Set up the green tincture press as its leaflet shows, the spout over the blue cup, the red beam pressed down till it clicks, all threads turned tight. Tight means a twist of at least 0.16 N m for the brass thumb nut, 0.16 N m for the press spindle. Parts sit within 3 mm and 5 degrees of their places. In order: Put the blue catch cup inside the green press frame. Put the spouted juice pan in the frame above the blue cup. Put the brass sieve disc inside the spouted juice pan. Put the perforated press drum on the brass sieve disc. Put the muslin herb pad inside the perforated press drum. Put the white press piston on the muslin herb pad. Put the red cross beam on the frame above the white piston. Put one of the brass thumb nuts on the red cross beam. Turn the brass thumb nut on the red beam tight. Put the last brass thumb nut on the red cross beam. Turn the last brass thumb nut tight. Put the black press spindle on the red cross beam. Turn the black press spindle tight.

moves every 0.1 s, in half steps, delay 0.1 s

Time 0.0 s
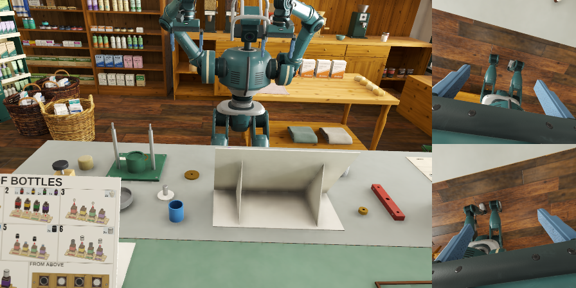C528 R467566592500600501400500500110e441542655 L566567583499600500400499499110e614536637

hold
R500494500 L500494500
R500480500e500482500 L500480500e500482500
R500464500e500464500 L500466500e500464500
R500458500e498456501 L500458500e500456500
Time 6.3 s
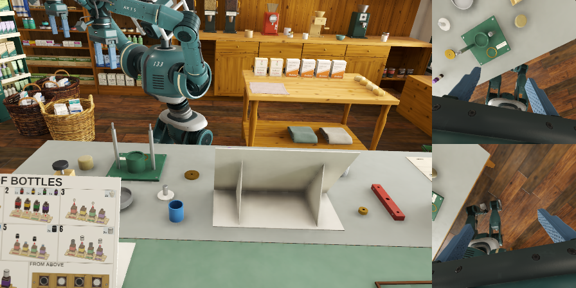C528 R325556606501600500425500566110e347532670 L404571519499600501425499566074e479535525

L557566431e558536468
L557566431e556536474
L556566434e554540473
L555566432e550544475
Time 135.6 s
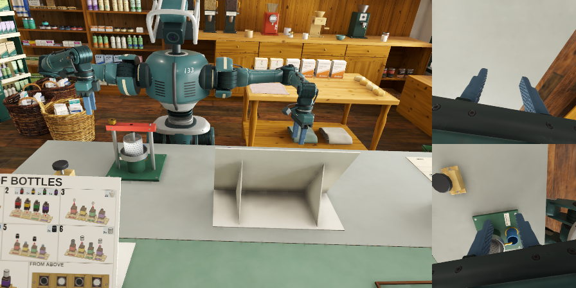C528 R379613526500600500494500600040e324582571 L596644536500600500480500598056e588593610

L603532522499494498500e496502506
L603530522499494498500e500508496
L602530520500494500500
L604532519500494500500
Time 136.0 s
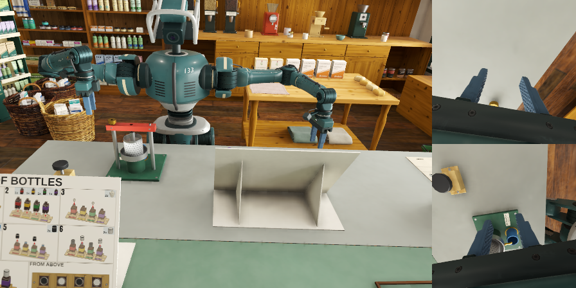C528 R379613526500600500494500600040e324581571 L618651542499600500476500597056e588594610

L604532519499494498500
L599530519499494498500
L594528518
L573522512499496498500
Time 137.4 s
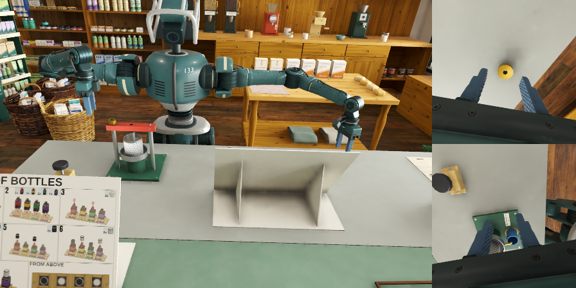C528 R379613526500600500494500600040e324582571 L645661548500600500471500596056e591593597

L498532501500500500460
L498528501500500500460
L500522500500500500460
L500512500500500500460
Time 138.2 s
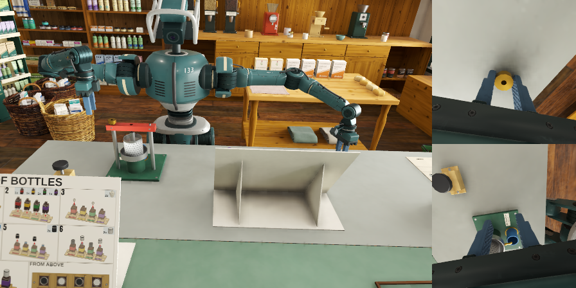C528 R379614526500600500494500600040e324582571 L645668548501600500471500596029e591593596

L496464497500496500500
L480446496501486502500e493504526
L459436494501476502500
L431440488500468500500
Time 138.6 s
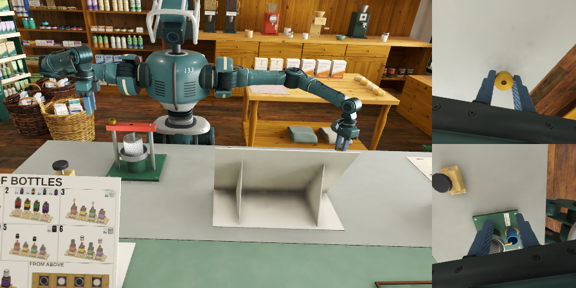C528 R379614526500600500494500600040e324582571 L641658547500600500462500592029e590594601

L409452483500464500500
L398464480501464502500
L393472480502464504500
L391476479502462504500e493502521
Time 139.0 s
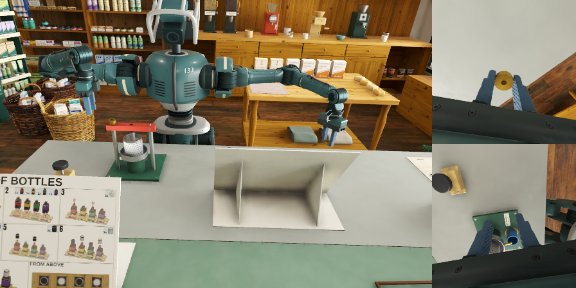C528 R379613526500600500494500600040e324582571 L620649543501600500439500579029e588593610

L391474479501462502500e496506513
L391474479501462502500e498504505
L391474479499462503500e501502497
L391474479499462503500e504500489
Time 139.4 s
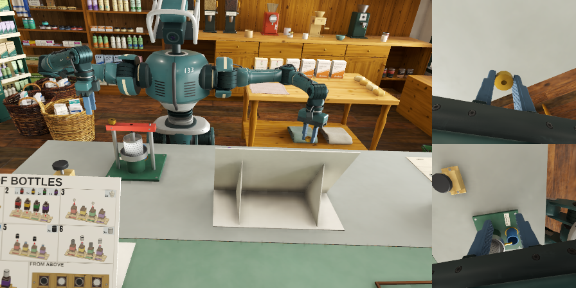C528 R379613526500600500494500600040e324581571 L597644538501600500419501558029e587594612

L390474477502462504500e509498478
L390476477502462504500e511498463
L391476479501462502500e511498456
L391474479501464502500e513496446
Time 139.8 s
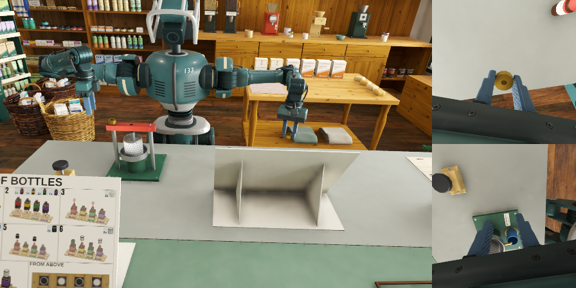C528 R379613526500600500494500600040e324582571 L574638533501600500406501533029e589594606

L391474479501464502500e514494435
L390474477501462502500
L391474479499462503500
L391474479499462503500
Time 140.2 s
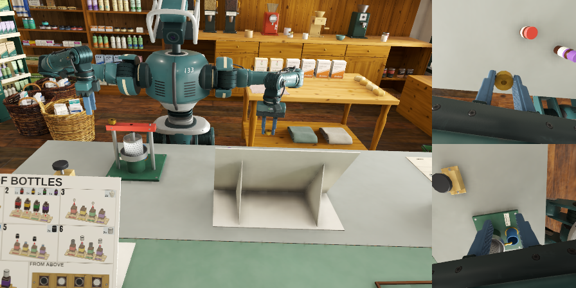C528 R379614526500600500494500600040e324582571 L551632528501600500400501506029e591592589

L393474478501462502500
L393474478501462502500
L393474478501462502500
L391474479501462502500e462472380
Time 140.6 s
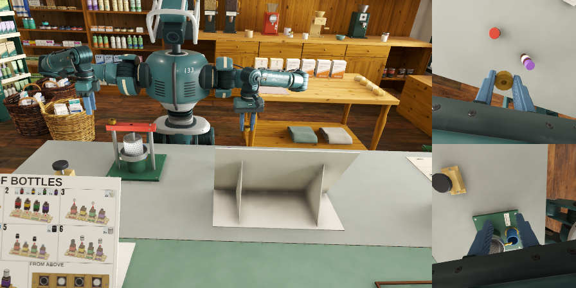C528 R379613526500600500494500600040e324581571 L528627523501600500402501478029e588588564

L393474478499462503500e449464387
L393474478499462503500e436462391
L393474478501462502500e428462397
L393474478501462502500
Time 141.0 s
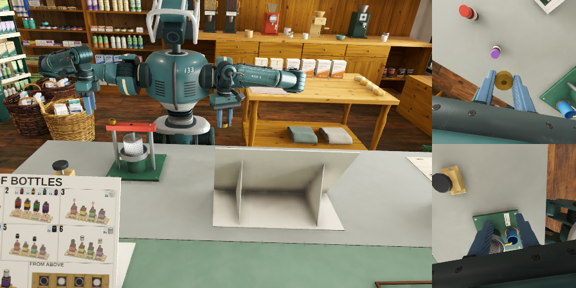C528 R379614526500600500494500600040e324582571 L505621519500600500412500452029e575580540

L393474478498462501500
L394474477498462501500
L393474478501462502500
L393474478499462503500
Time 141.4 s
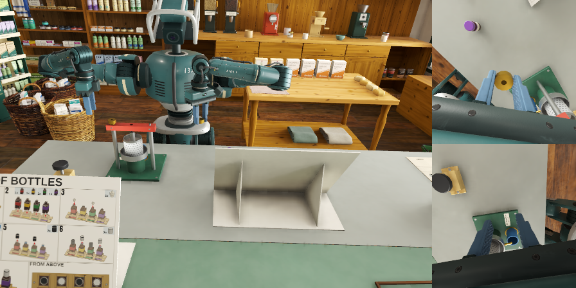C528 R379613526500600500494500600040e324582571 L482615514500600501429501430029e554572524

L393474478498462501500
L394472477498462501500
L394474477498462501500e398462480
L396474476498462501500
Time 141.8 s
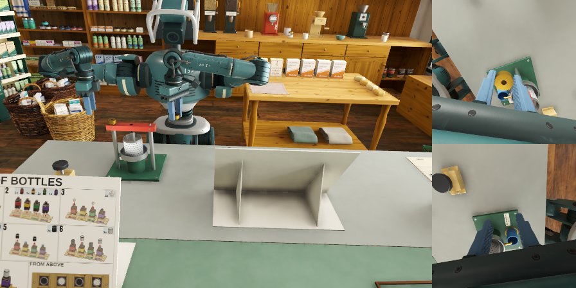C528 R379614526500600500494500600040e324582571 L459610509500600500451500413029e532565517

L402476478499466503500
L425482484499474503500
L452488489498482501500
L479492493
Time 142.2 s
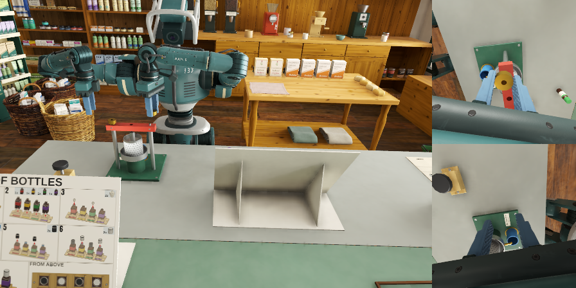C528 R379614526500600500494500600040e324582571 L442606505500600500470500405029e515561516

hold
L500500500501500502500
L500500500
L500502500
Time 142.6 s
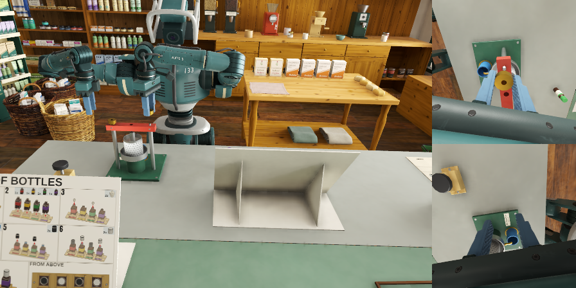C528 R379613526500600500494500600040e324582571 L441605505499600500471500404029e515561516

L499510498
L499520498
L499528498
L499530498
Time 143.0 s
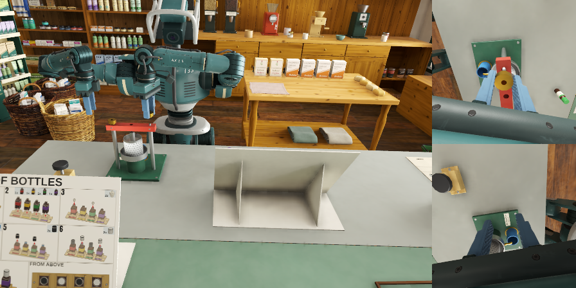C528 R379613526500600500494500600040e324582571 L441609505500600500471500404029e515563515

L500528500502500499500
L500524500
L498518501
L498512501
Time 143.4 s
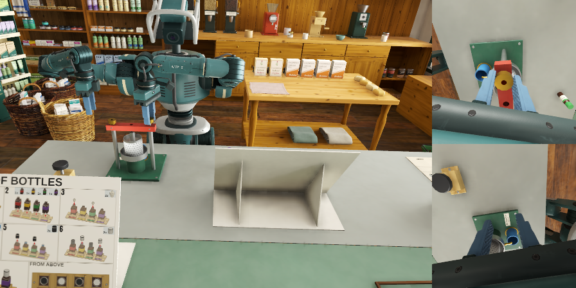C528 R379613526500600500494500600040e324582571 L441614505500600501471501404029e515565514

L500506500
hold
hold
L500504500501546502500e504506498
L500504500501592502500
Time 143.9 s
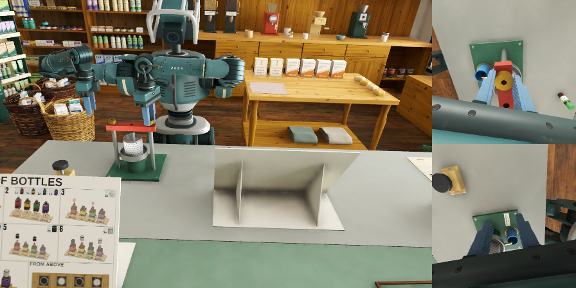C528 R379614526500600500494500600040e324582571 L441615505500600501459501409029e515566514

L500504500500612500500
L500504500500614500500
L500504500500614500500e499518494
L500504500500614500500
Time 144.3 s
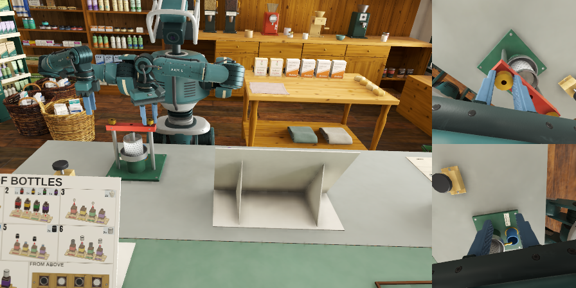C528 R379613526500600500494500600040e324582571 L441615505500600501405500468029e514570513

L500504500501614502500
L500504500500614500500
L500504500500612500500e498516496
L500502500500612500500
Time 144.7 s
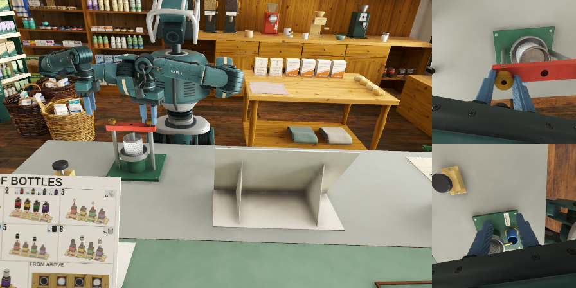C528 R379614526500600500494500600040e324582571 L441615505500600501412499548029e514574512

L500502500500614500500
L500504500500614500500e503494501
L500504500500614500500
L502504499500614500500e502502499
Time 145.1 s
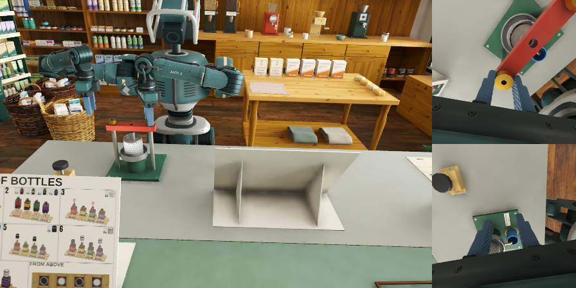C528 R379613526500600500494500600040e324581571 L441615505499600501476499597029e514574511

L502502499500612500500
L502504499500612500500e503498501
L502504499500612500500e504490503
L502504499500612500500
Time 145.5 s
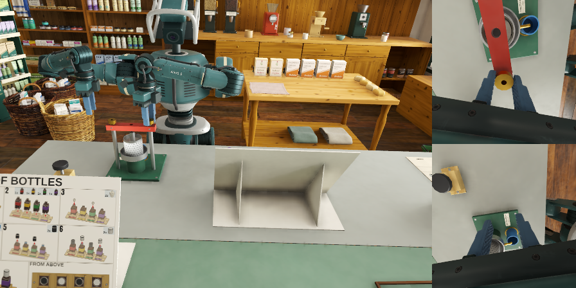C528 R379614526500600500494500600040e324582571 L441615505499600501556500583029e514574512

L502504499500614500500
L502504499500614500500e499508498
L501504497500612500500e502486504
L501504497500612500500
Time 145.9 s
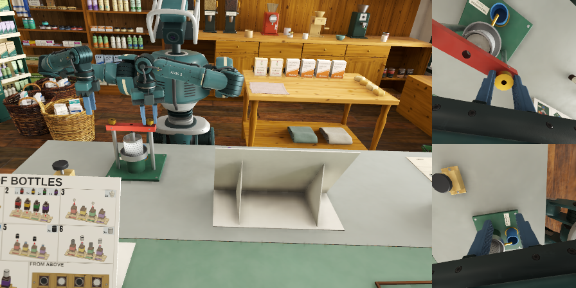C528 R379613526500600500493500600040e324582571 L441615505500600501599500515029e514575511

L501504497500612500500e499506498
L499504498500612500500
L499504498500612500500e505494502
L499504498500612500500e504490503
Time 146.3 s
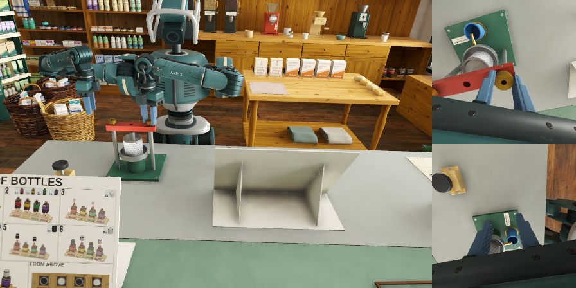C528 R380613526500600500493500600040e324581571 L441615505500600501578501437029e514575511

L499504498500614500500
L499502498500606500500
L499496498500566500500e502506499
L499490498500524500500
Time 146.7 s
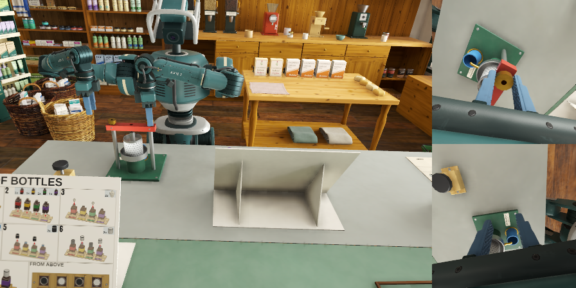C528 R379614526500600500494500600040e324582571 L441615505500600501519501402029e513576511

hold
hold
L499494498499500503511
L499500498499492503500
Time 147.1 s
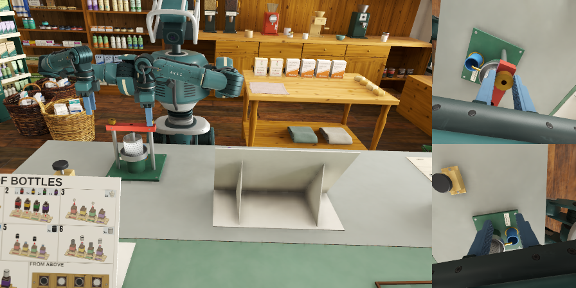C528 R379613526500600500494500600040e324582571 L441615505500600501517501401030e514576511

L500500500500454500500
L500502500502412499500e502486504
L500500500500390500500
L500500500500386500500
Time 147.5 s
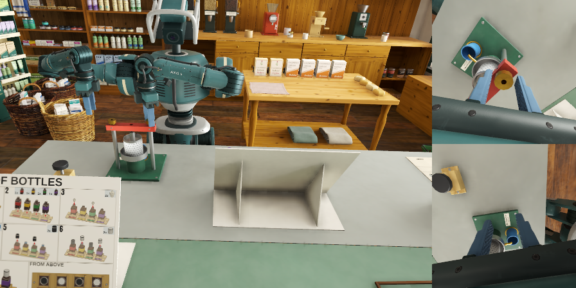C528 R379614526500600500494500600040e324582571 L441615505499600501566501424040e514574512

L500502500500388500500e502484504
L500502500500388500500
L501500502500388500500
L500500500502388499500e501480506
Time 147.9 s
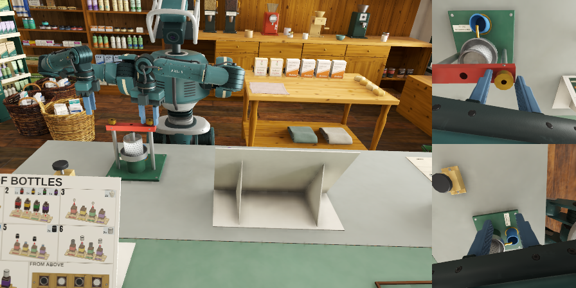C528 R379613526500600500494500600040e324581571 L441615505499600501600501498040e515571512

L500500500502388499500
L500500500500386500500
L500500500500386500500e502476508
L500500500500388500500
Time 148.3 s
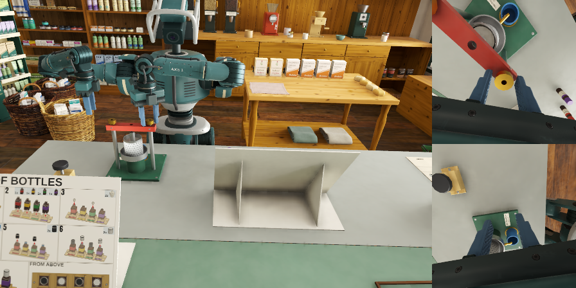C528 R379613526500600500494500600040e324581571 L441615505499600501569500573040e515566514

L500500500499388498500
L500500500500388500500e498476510
L500500500500388500500
L502500499500388500500e497472513
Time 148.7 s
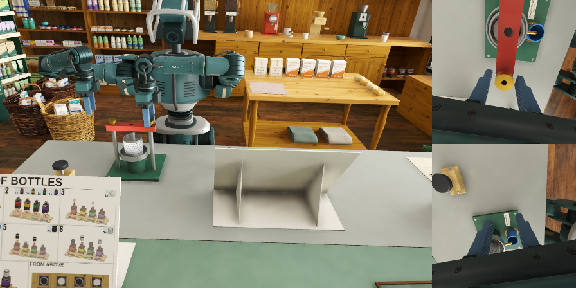C528 R379614526500600500494500600040e324582571 L441615505499600500493500600040e515561516

L500500500502386499500
L500500500500386500500
L500500500500388500500e496470515
L501500502500388500500
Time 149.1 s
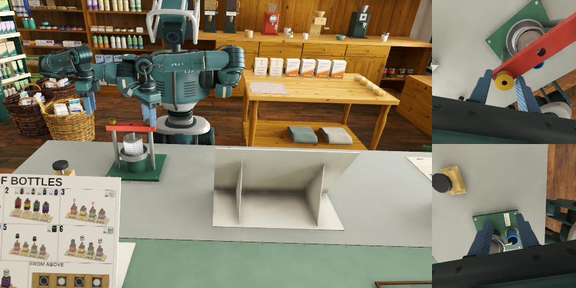C528 R379613526500600500494500600040e324581571 L441615505500600501421499561040e514555519

L500500500500388500500
L500502500500388500500e492470520
L502500499500386500500
L500498500500386500500
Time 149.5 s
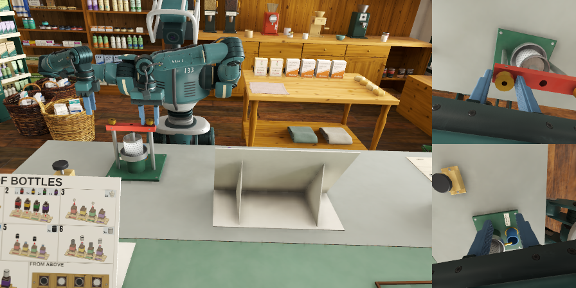C528 R379614526500600500494500600040e324582571 L441615505499600501402500483040e513549523

L500500500500388500500e487468522
L500500500499388498500
L500500500499388498500
L502500499500398500460e486472525
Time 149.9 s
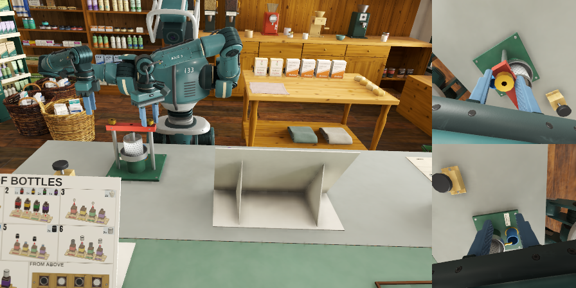C528 R379613526500600500494500600040e324582571 L441615505500600501447501415040e510542528

L502500499500456500500
L500500500500522500500
L498500501501572502500
L498500501501598502500e515526477
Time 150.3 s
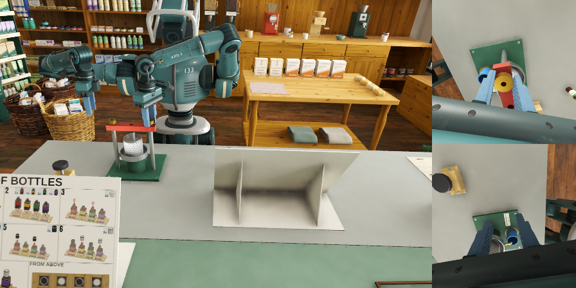C528 R379614526500600500494500600040e324582571 L441615505500600501444500417029e510543527

L498500501501608502500
L499500503500610500500
L499500503501610502500e512530478
L500500504501608502500
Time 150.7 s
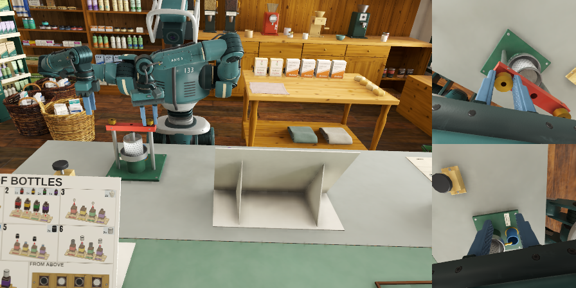C528 R379614525500600500494500600040e324581571 L441615504500600500402500482029e513549523

L502500504500608500500
L502500504502610499500e507528483
L502498504502610499500
L504498503502610499500
